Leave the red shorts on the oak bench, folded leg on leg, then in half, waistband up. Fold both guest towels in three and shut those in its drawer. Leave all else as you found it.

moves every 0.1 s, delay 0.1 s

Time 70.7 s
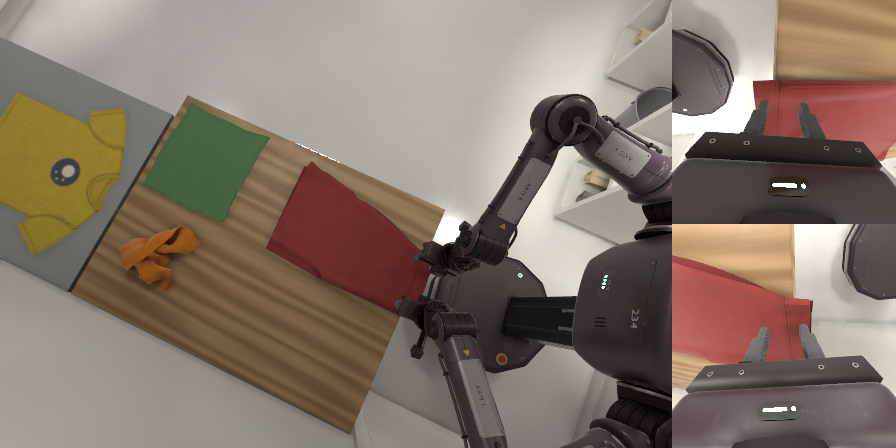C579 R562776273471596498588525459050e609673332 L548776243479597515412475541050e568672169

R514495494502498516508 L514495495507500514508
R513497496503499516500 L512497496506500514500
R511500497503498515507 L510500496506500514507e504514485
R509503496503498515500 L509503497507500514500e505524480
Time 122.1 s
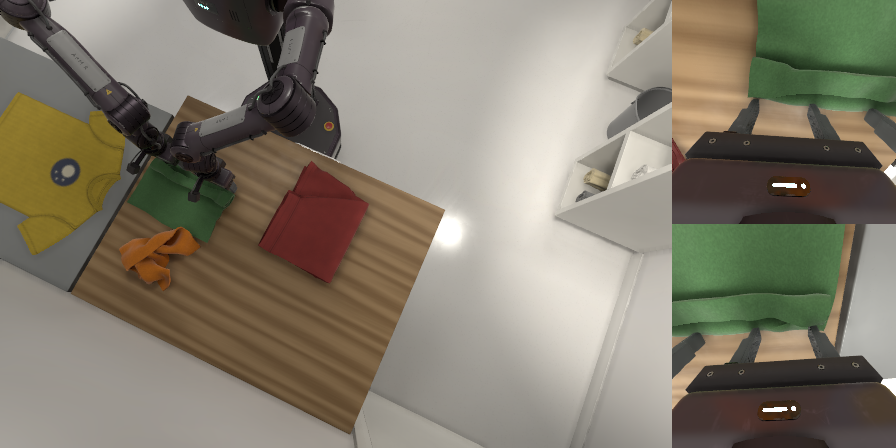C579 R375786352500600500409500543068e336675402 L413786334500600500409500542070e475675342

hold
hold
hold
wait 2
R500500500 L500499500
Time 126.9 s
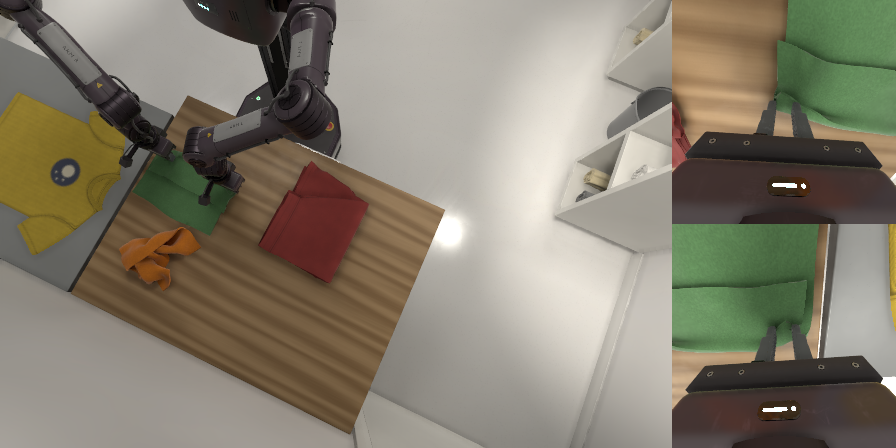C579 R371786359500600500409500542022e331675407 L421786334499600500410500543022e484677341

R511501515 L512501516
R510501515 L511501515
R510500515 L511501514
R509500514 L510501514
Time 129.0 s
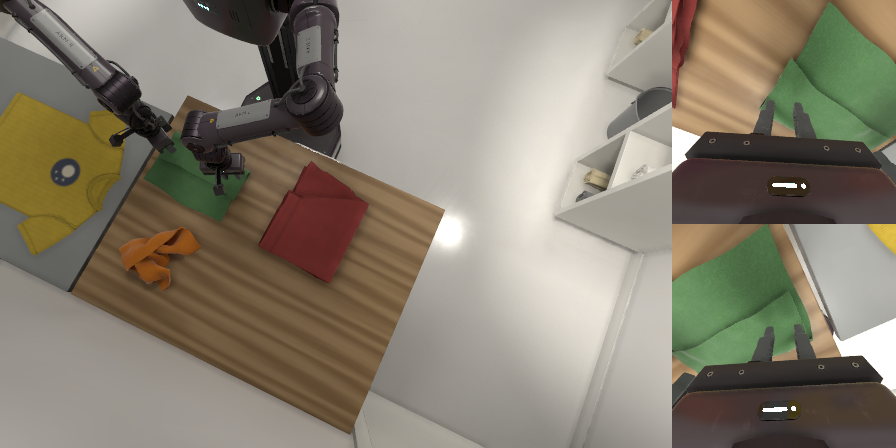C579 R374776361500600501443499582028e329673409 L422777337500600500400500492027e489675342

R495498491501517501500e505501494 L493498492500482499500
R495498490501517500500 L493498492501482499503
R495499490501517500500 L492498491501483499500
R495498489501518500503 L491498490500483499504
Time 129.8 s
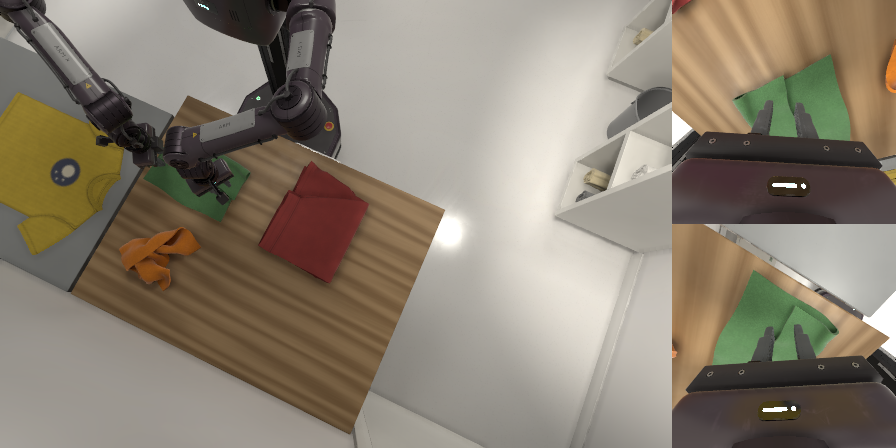C579 R369775351500600504489496599032e332676406 L415775329503600504417504444031e481678341

R494499486502517500500 L491499489501482499500
R493499486501517500500 L491499488501483498503e479500503
R493499485502518500500 L490499487501483498500e476498504
R493499485502517500500 L489499487501483498500e477502504
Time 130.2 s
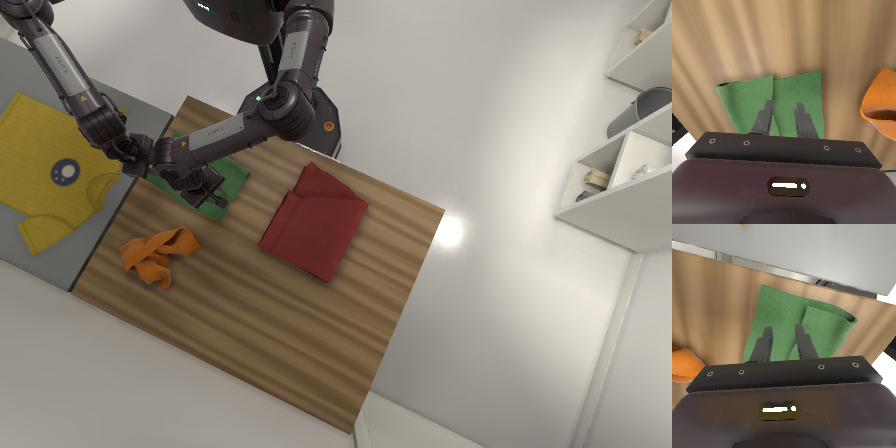C579 R366775344502600507516493598032e334678403 L411775323504600506435507424031e475679342

R495499486502515500500 L491499488501485499500e477500505
R495499487501513500503e514500490 L493499489501487499500
R496499490501510500500 L494498491500490499500
R497498494501507501500 L496500495500493499500
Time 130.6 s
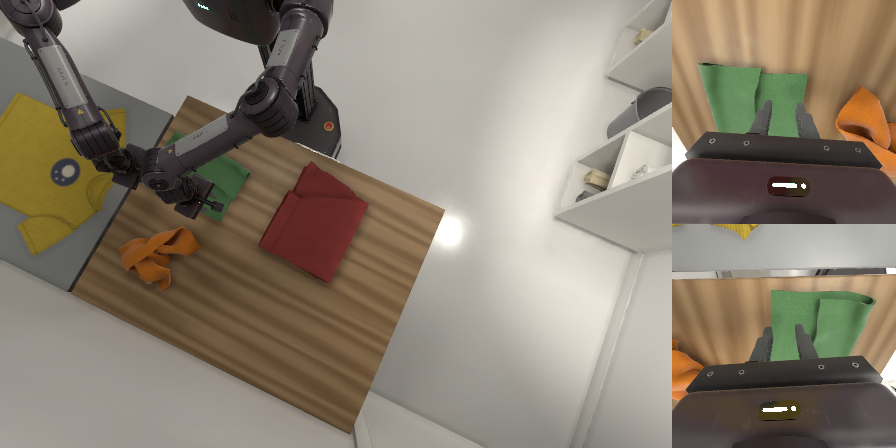C579 R363775338504599509538490592032e339679399 L407775317504599509454510412034e466679344

R499499499500504500500 L499499499500496500500
R500499500499501500503 L501499501
hold
hold
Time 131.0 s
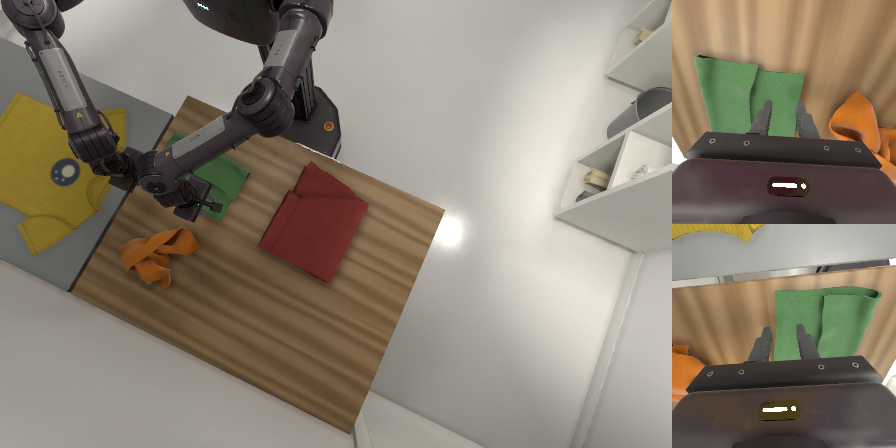C579 R363775336504599509542490590035e341680398 L406775316504599509458510410034e464680344

hold
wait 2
R502505505498500501497 L501504501498500501500
R503510507496500502500 L500510501495500502497
R503516508494500503500 L500516501494500503500
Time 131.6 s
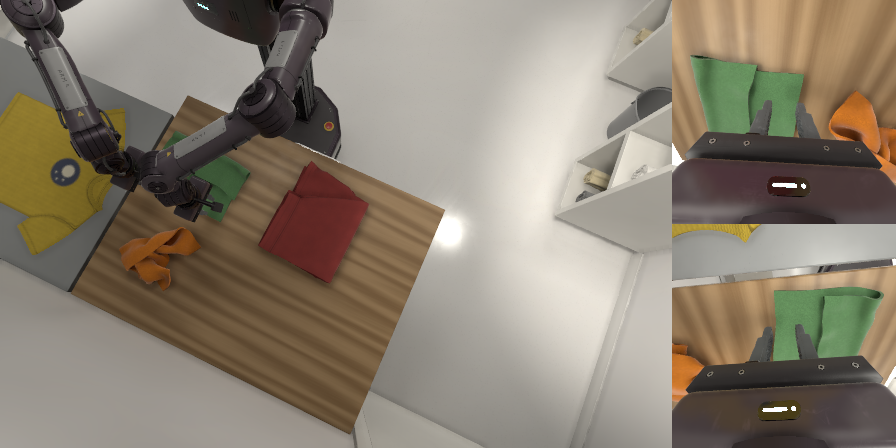C579 R363777337503600507542492590032e340680398 L406777316503600507458508410034e465680344

R503520508494500503500 L501520501494500503500
R503521506496500502500 L501520501496500502500
R502518502 L501518501
R500514501 L501514501
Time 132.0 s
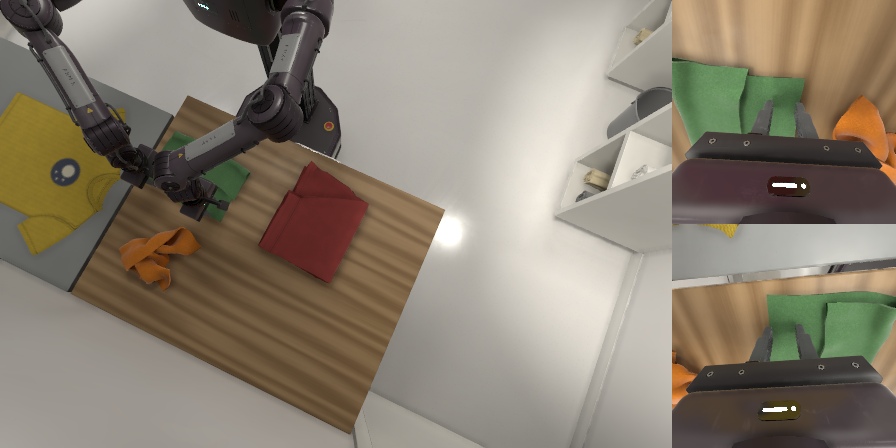C579 R364785339500600500542500591032e336684401 L406785316500600500458500409031e468684343

R500509501 L500510501
R501504502 L500504501
hold
hold
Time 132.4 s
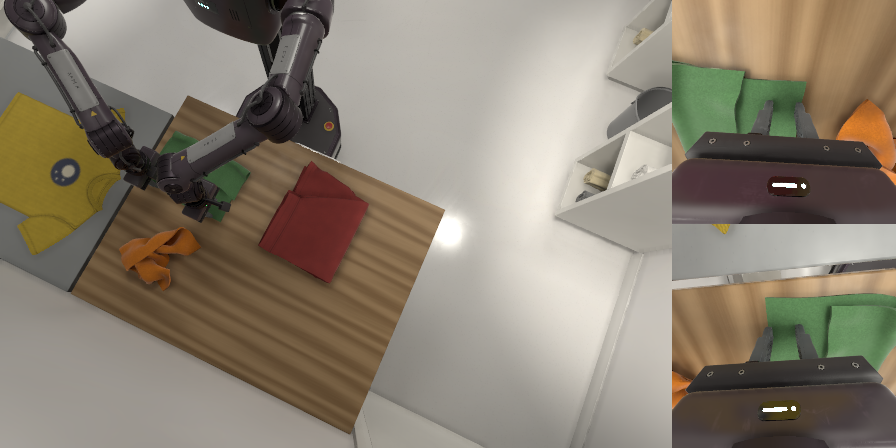C579 R364788339500600500542500591032e336686400 L406788316500600500458500409031e467686343

R501502501500500500495 L501503501500500500496
hold
hold
hold
hold
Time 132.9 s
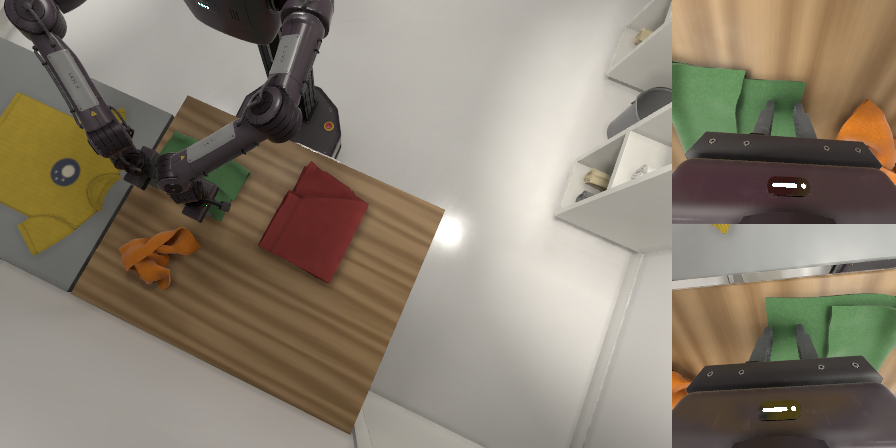C579 R364788339500600500542500591028e337686400 L406788316500600500458500409027e467687343

hold
R501503502500500500495 L501503501500500500495
L501503502
R501502504501500500494 L502503503500500500494
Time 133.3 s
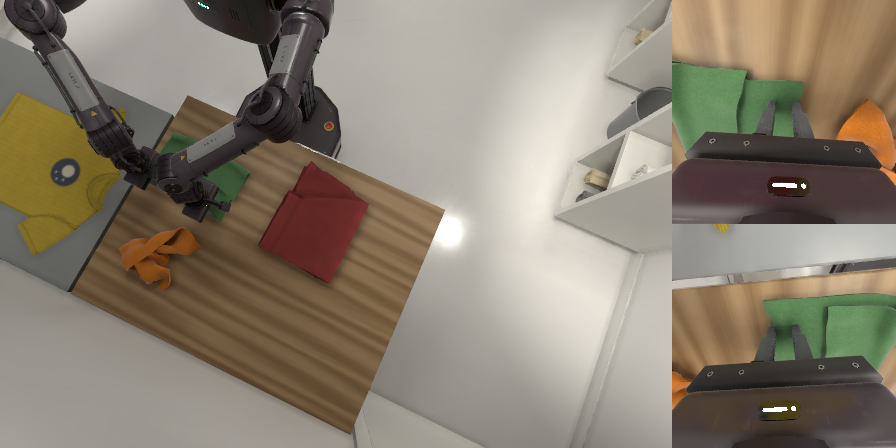C579 R364788339500600499542501591023e336686400 L406788316500600500458500409023e467687343

R502502505 L502503504
R502503505500500500491 L503503504500500500491
R502502505500500500491 L503503505500500500491
R501503505500500500495 L503503505500500500495
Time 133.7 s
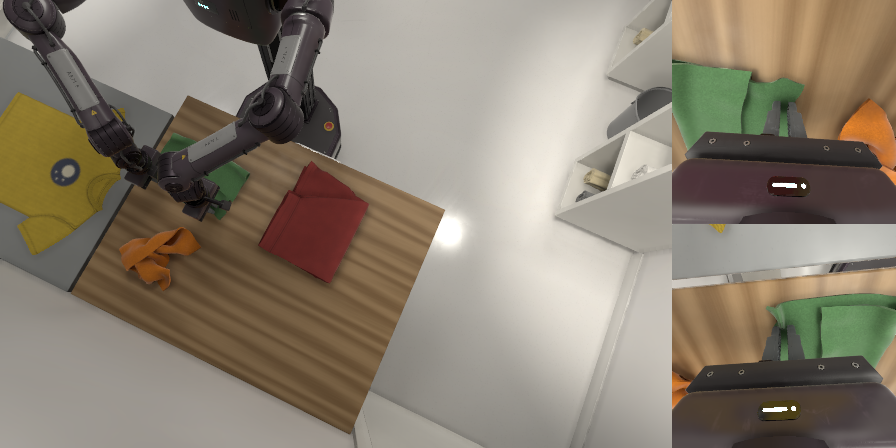C579 R365788340500600499542501591009e336686401 L406788317499600499458499409009e468686343

R502503507 L504503507501500500495
R502503508501500500500 L505504506
R501503507 L504504505
hold
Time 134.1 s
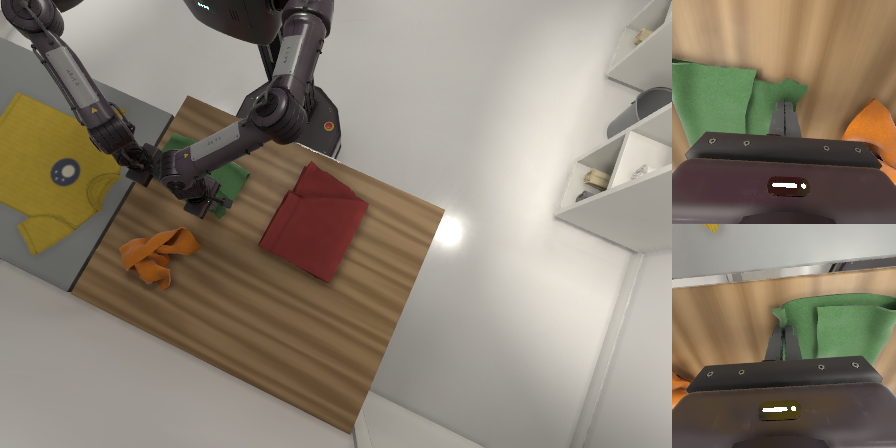C579 R365788341500600499542501591004e335686401 L406788318499600500458499409000e470686342

R500503504501500500490
hold
L503503503
R500503504 L503499502
L503494501500500499520
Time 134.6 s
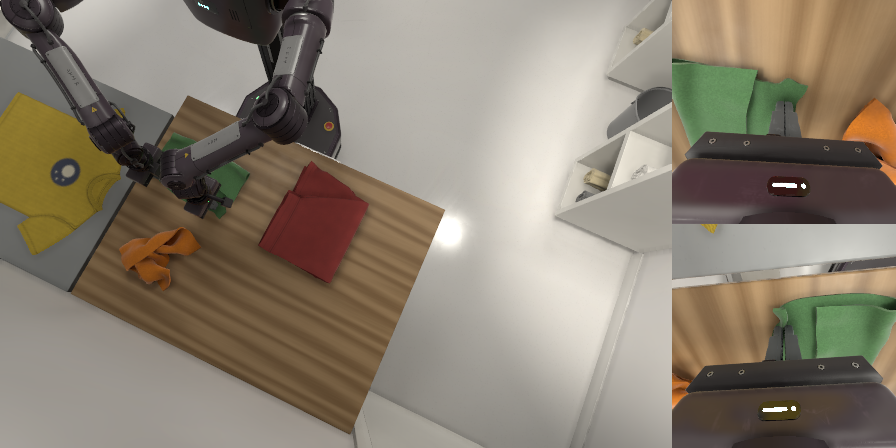C579 R366788342500600499542501591004e335686402 L406788319499600500458499409000e470686342

L502490499500500499500
L501488499500500500540
L500491499500500500540
L500495498500500500540
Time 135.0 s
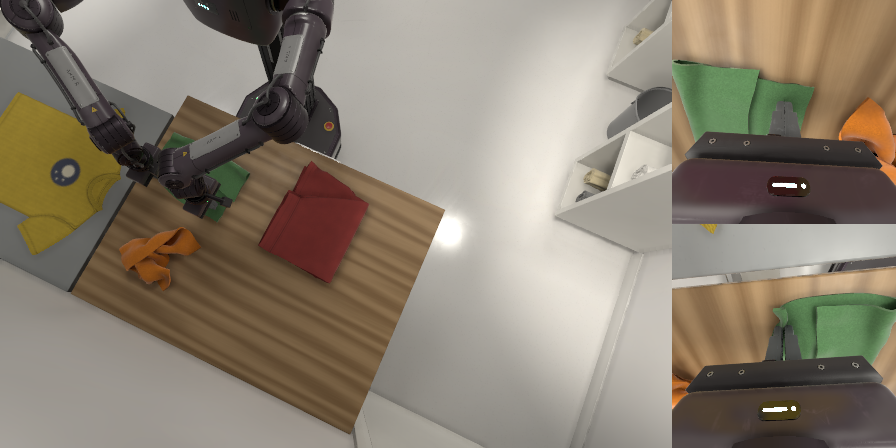C579 R366788342500600499542501591004e335686402 L407784318499600500458500409000e471684342

L500498498500500500535
L500499500
hold
hold
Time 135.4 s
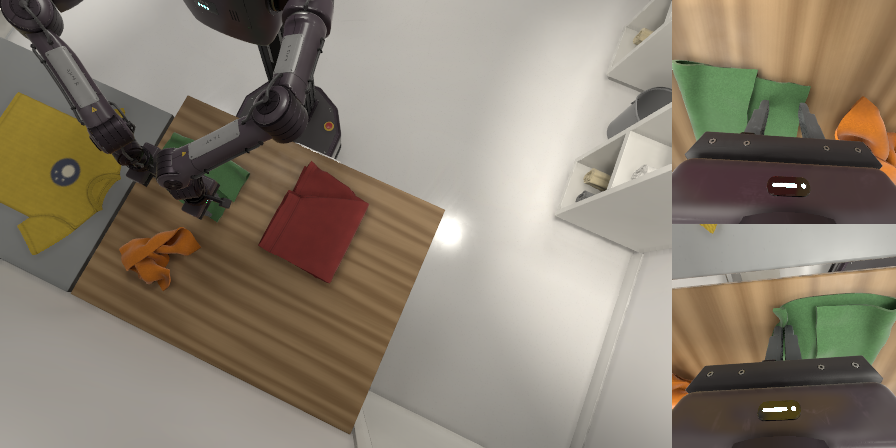C579 R366788342500600499542501591004e335686402 L407783317500600500458500409042e471684342

hold
hold
L505504496
L509508492
L508510494
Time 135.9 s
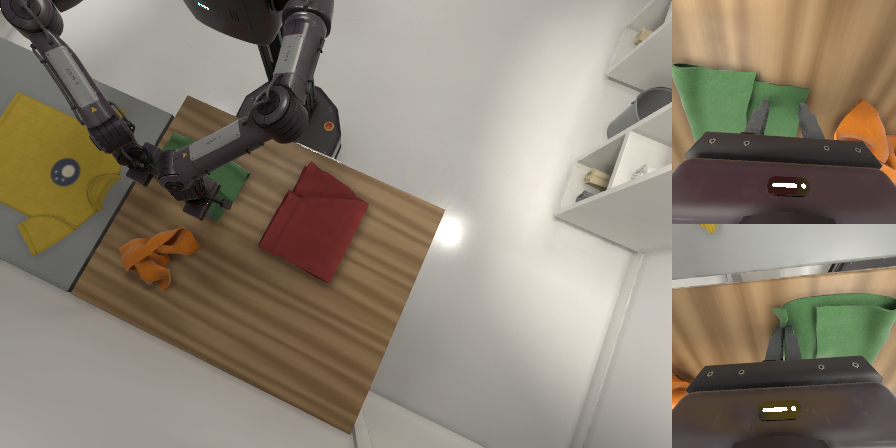C579 R366788342500600499542501591004e334686402 L409785315500600500458500409042e471685342

L504510497
L502507500
L501504501
L501503501500500500496
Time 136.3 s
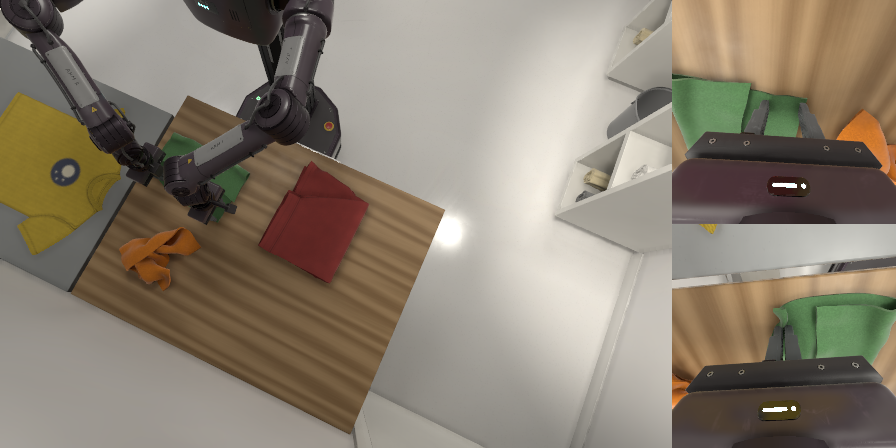C579 R366788342500600499542501591003e334686402 L409788314499600500458500409042e471686342

hold
hold
L501503501500500500497
hold
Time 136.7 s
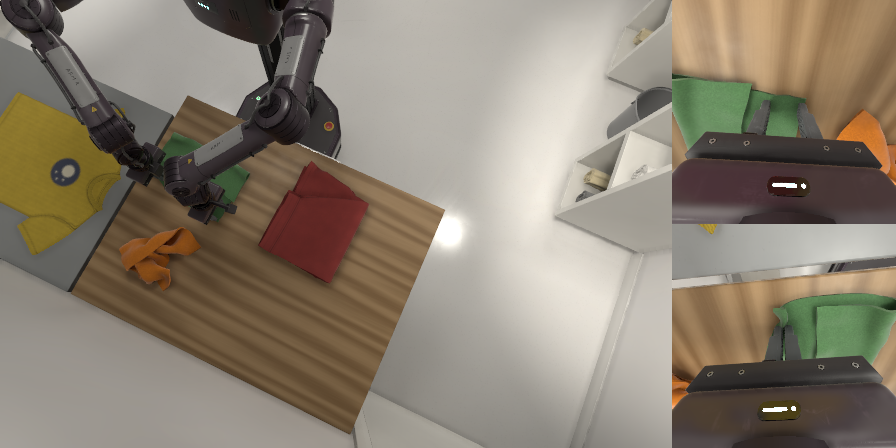C579 R366788342500600499542501591003e335686402 L409788314499600500458500409036e471687342

hold
L501503501500500499497
hold
L502503503500500500496
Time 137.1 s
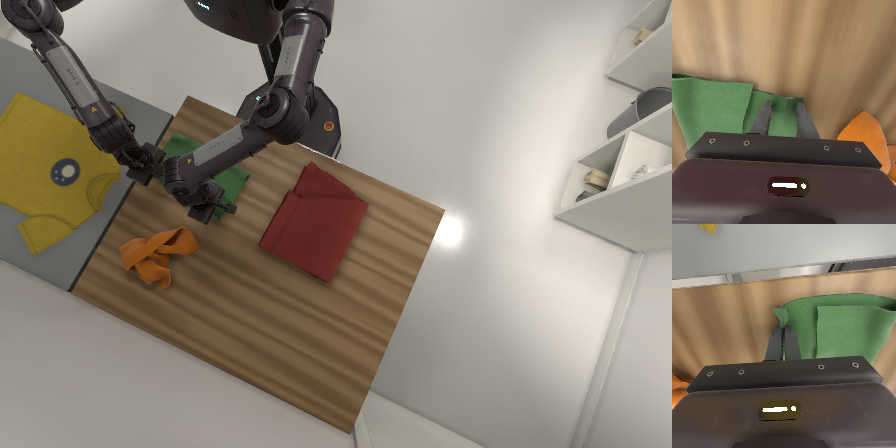C579 R366788342500600499542501591003e335686402 L409788314500600500458500409033e471687342

hold
L503503504500500500496
L503503505
L503503504500500500496
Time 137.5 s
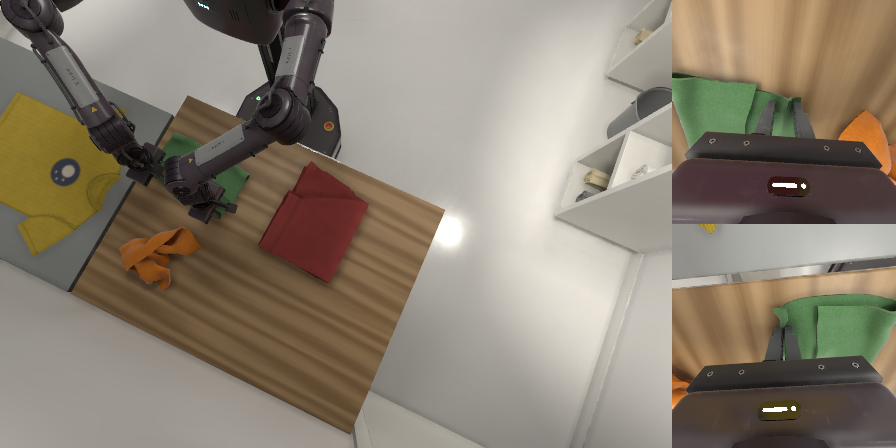C579 R366788342500600499542501591004e335686402 L410788315499600500458500409025e472686342

L503503505
L503503504500500499496
L503503504
L502503504500500500495e497498501
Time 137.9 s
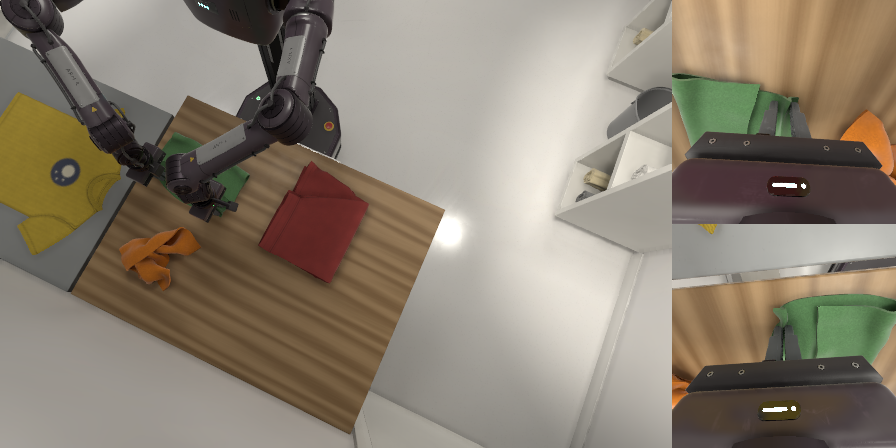C579 R366788342500600499542501591004e335686402 L410788316500600499458499409017e473686342

L503503505e498498501
L502503505501501499494e497503499
L503503505501500499494e498505500
Le499503499
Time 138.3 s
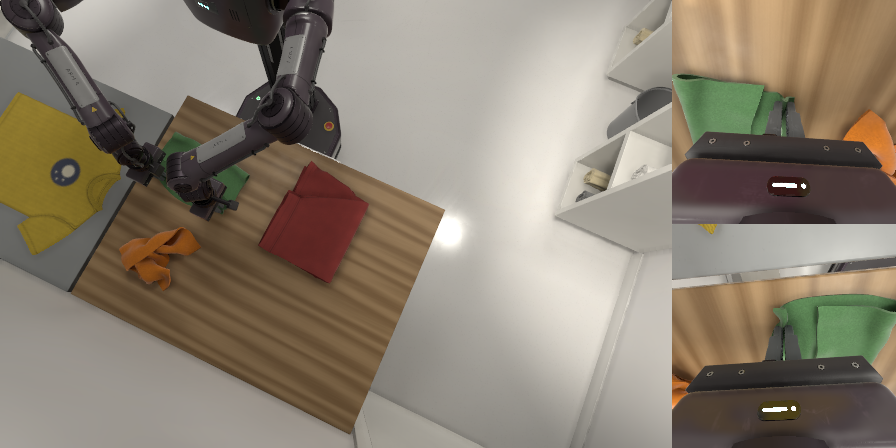C579 R366788342500600499542501591004e335686402 L411788317500600500458500409006e473685342

L503503505
L503503506
L503503506
hold
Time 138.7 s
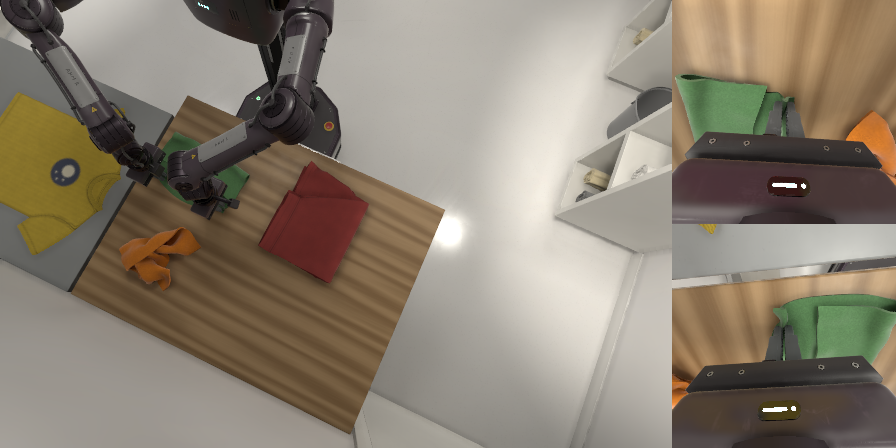C579 R366788342500600499542501591004e335686402 L411788318500600500458500409006e474685341

hold
hold
R501499503499500501500 L501499503499500501500
R502494503497500502500e498494502 L501495503497500502500
R504489503494500503500e496491504 L502490503494500503490
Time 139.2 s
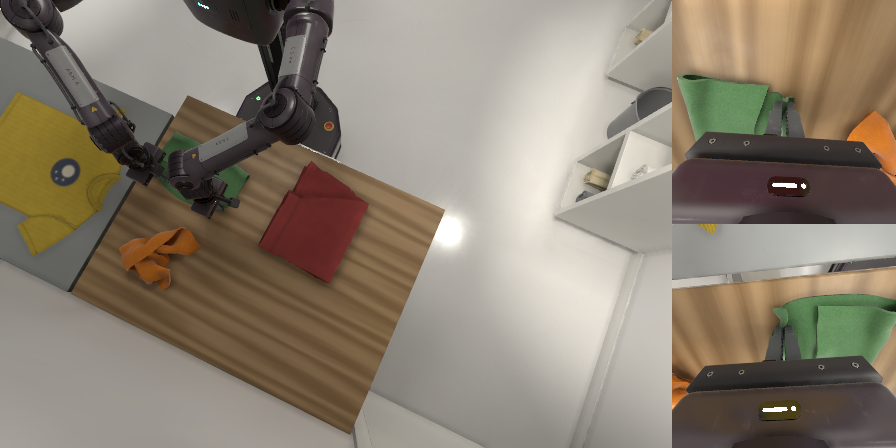C579 R366788342499600498542502590003e334685402 L411788318499600498458498409006e476685341

R505485504492500504500 L503486504491500503500
R505485507490500505500 L503485506489500504500
R504487509489500505500 L503488507489500505500
R504489509488500505500 L503489507489500506500
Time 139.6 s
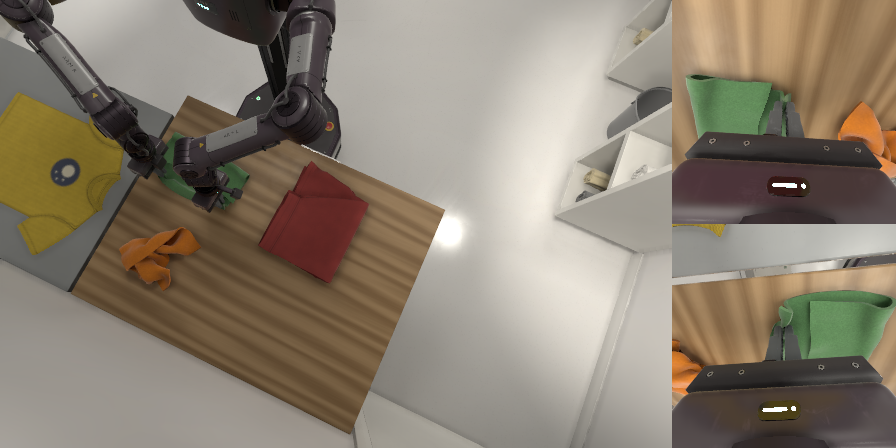C579 R367783344494599487542515590003e331681405 L412783320494599487458486410004e482681341

R504492510488500506500 L504491509488500506500
R504494511488500506500 L504494510488500506500
R506496512489499505500 L505497510488500505500
R506498513489500505500 L505498511488500505500e507498501
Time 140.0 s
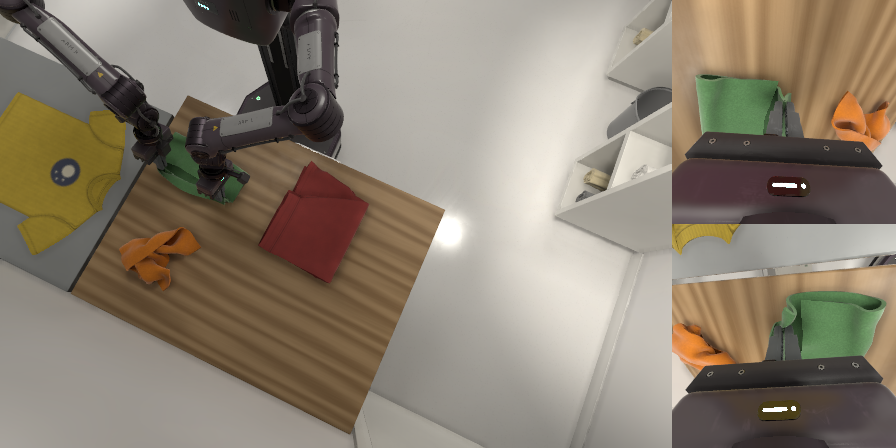C579 R369779348485594469540534585003e327679410 L414779323485594470460466415004e490680341

R506499514489500506500e502501498 L505498511489500505500
R507499515489500505500e504501495 L505498512489500505500
R507499514489500505500e505503494 L506499512489500505500
R506501514490500505500e507507491 L506501512490500505500
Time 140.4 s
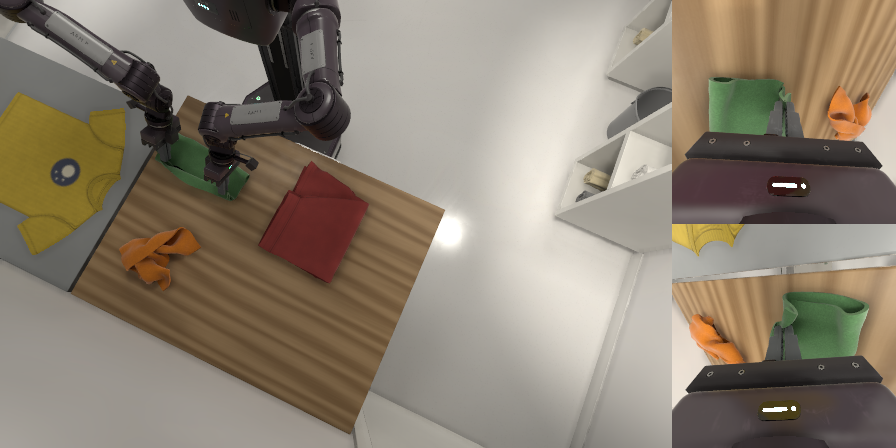C579 R372778353479586454537551578003e327680409 L416778328478586454464449422004e493679341

R506502514491500505500e510507490 L505502511490500504500
R506505513491500505500 L505505511490500504500
R506507513491500504500 L505507512491500504500
R505508511493500503500 L505508510494500503500
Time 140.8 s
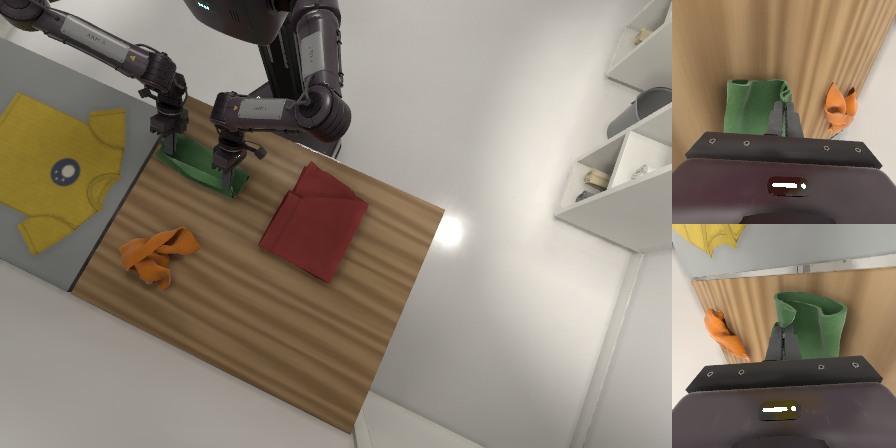C579 R375780360472576441532565569003e333685403 L418780333472576441468435431004e492684341

R504508509495500503500 L503507508495500502500
R503507507 L502507506497500502500
R502504504498500501500 L501505504498500501500
R501502502
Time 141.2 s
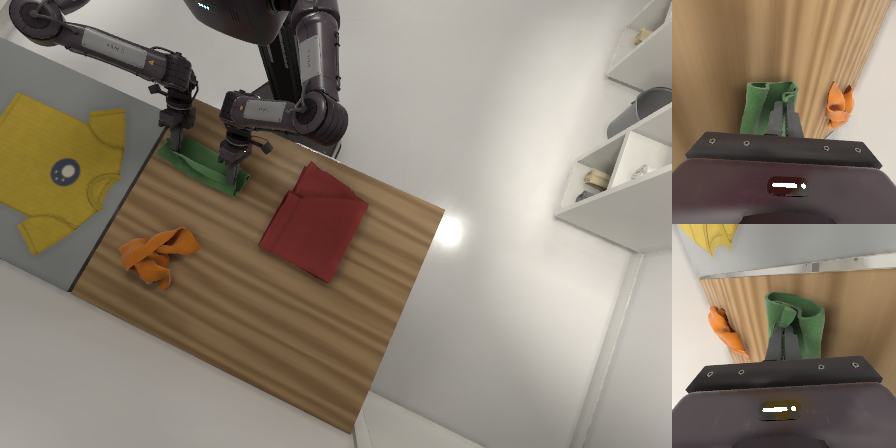C579 R376783363470571437530570565003e336690401 L420783336470571437470430435004e491686341

R501500502 L500500502
hold
hold
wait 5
R500497501500500500511 L499497501500500500510
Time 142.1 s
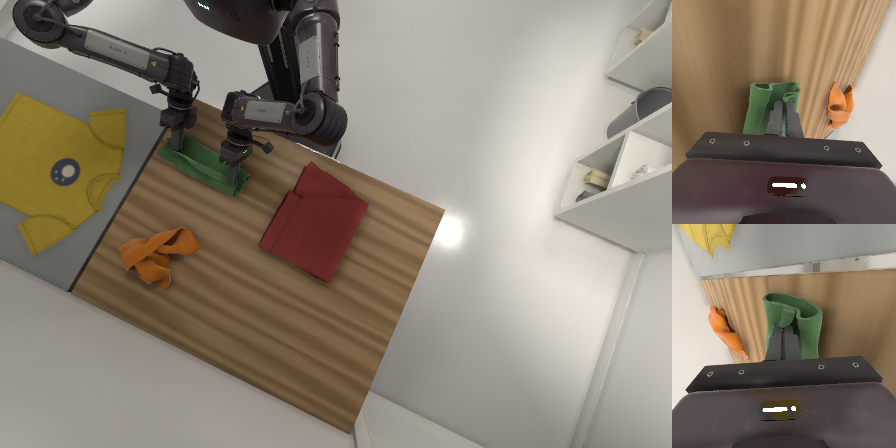C579 R376784363470571436530571564003e336691400 L420784336470571436470429436004e491687341

R500495500500500500523 L499495501500500500522
R500494500 L500494500
R500493500499500500523 L500493499499500500526
R500494500 L499494500
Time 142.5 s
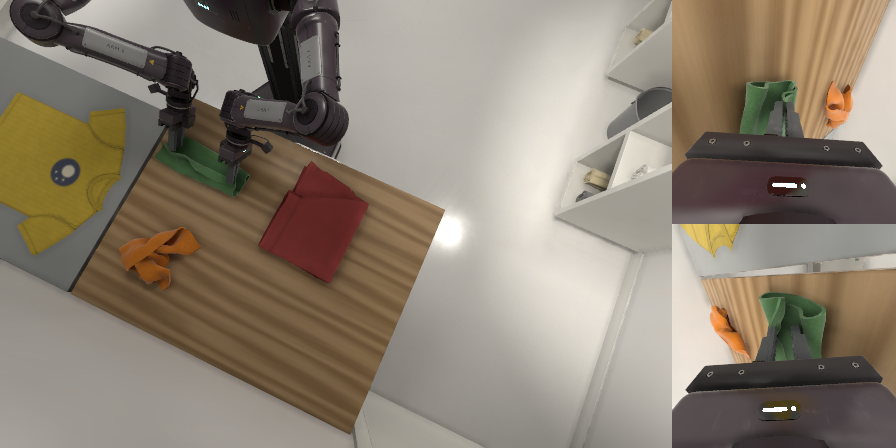C579 R376782363470571436530571564028e336690401 L420782336470571436470430436008e491686341

R500495501e501494499 L500495502
R503492505e508490494 L502493505e501498500
R506488510e514485490 L504489510e500499500
R508484515502500499500e517476488 L506484515502500500500e503499500
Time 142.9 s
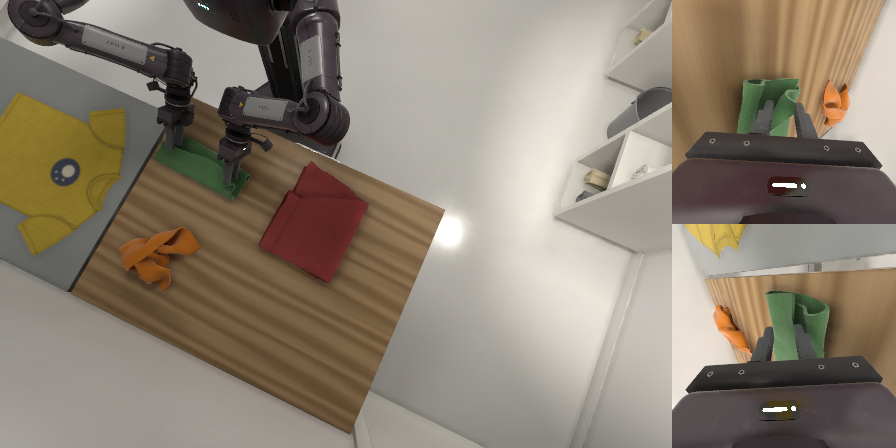C579 R377778364471571436530571564030e339685399 L420778337470571436470429436030e492686341

R509481519504501499506e517466492 L508480519504500499506e503498500
R508475519507501498500e512457500 L509475520507500497500e500488499
R508472518509500496510e501451512 L508472520509499495510e494471503
R506472515511500495500e491449524 L507471517510499494500e497458505
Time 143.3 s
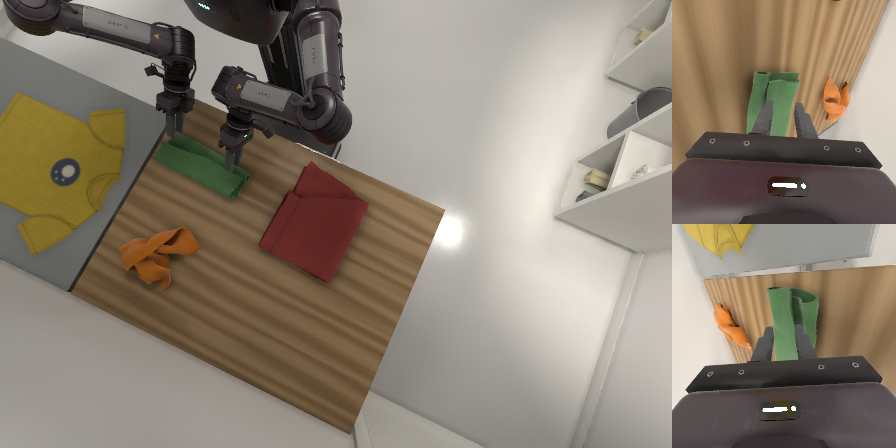C579 R380769371472576441532565569031e344673397 L424770344472577442468436430030e493684341

R504474512512500494500e483460530 L506473515511500494500e504455510
R504479508510500495500e480477527 L504479511510500495500e508466509
R504486504508500496500 L502485507508500496500e508479507
R502493501 L501493503e504490504
